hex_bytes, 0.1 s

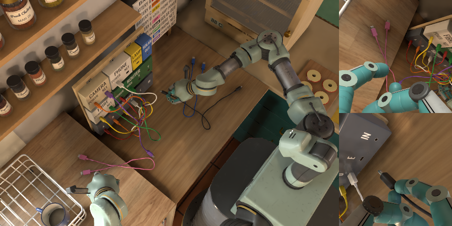R 28 1250 722, -58 77 27, 70 64 -32, 14, tips 0 28 102, 8 3 145, -8 3 145. L -197 1035 290, -28 77 57, -34 -64 69, 28, tips 0 -29 102, 16 -9 146, -16 -10 147. Base. Camera 1333, 2 89 45, 100 -2 0

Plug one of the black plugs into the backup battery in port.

8097D08847E8869887FFF8008008008008008008008008008057FF803800800800CD1800800800800800800800800800800800800
